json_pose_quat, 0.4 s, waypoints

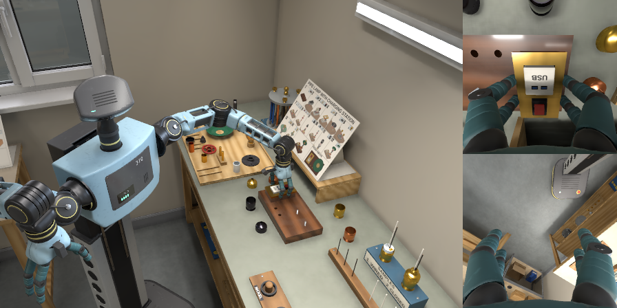R 271 -389 425, 0 0 -100, 0 100 0, 112, tips 19 -66 131, 19 66 131, -19 66 131, -19 -66 131. L 429 513 73, 1 1 -100, -77 64 -1, 62, tips 19 38 130, 19 -40 131, -19 -39 131, -19 39 131. Base. Camera 895 -659 1175, -42 69 -59, 85 52 0
{"right": {"position": [0.271, -0.389, 0.425], "rotation": [0.001, 0.000, -1.000, 0.000], "gripper": 0.112, "thumb": [0.019, -0.066, 0.131], "index": [0.019, 0.066, 0.131], "middle": [-0.019, 0.066, 0.131], "ring": [-0.019, -0.066, 0.131]}, "left": {"position": [0.429, 0.513, 0.073], "rotation": [0.008, -0.423, 0.906, 0.000], "gripper": 0.062, "thumb": [0.019, 0.038, 0.130], "index": [0.019, -0.040, 0.131], "middle": [-0.019, -0.039, 0.131], "ring": [-0.019, 0.039, 0.131]}, "base": [0.000, 0.000, 0.000]}

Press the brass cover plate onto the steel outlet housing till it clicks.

{"left": {"position": [0.431, 0.515, 0.070], "rotation": [0.008, -0.424, 0.906, 0.000], "gripper": 0.066, "thumb": [0.019, 0.042, 0.130], "index": [0.019, -0.043, 0.131], "middle": [-0.019, -0.043, 0.131], "ring": [-0.019, 0.042, 0.131]}}
